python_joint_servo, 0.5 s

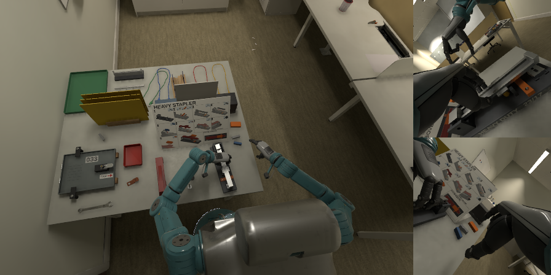R joints 11 46 -31 131 9 -53 38, 449 -173 993, 40 14 -91, 85 31 42, 56, tips 15 -2 125, 15 96 125, 6 43 74. L joints 34 20 -45 95 67 -65 -40, 415 -3 919, 0 -20 -98, -13 97 -20, 20, tips 15 -29 124, 22 -63 125, 4 -64 125. Torso joints 389. Base. Camera 113 192 1966, 41 -11 -91, -16 -99 5
right.servo_j([0.198, 0.795, -0.548, 2.293, 0.161, -0.920, 0.671])
right.gripper.move(0.056)
right.move_thumb(0.015, -0.002, 0.125)
right.move_index(0.015, 0.096, 0.125)
right.move_middle(0.006, 0.043, 0.074)
left.servo_j([0.601, 0.344, -0.780, 1.658, 1.164, -1.141, -0.706])
left.gripper.move(0.020)
left.move_thumb(0.015, -0.029, 0.124)
left.move_index(0.022, -0.063, 0.125)
left.move_middle(0.004, -0.064, 0.125)
torso.move(0.389)
base.move(0.000, 0.000, 0.000)

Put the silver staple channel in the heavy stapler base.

right.move_thumb(0.015, -0.001, 0.125)
right.move_index(0.015, 0.095, 0.125)
left.servo_j([0.638, 0.331, -0.821, 1.651, 1.099, -1.191, -0.643])
left.gripper.move(0.005)
left.move_thumb(0.017, -0.049, 0.117)
left.move_index(0.021, -0.051, 0.121)
left.move_middle(0.005, -0.058, 0.122)
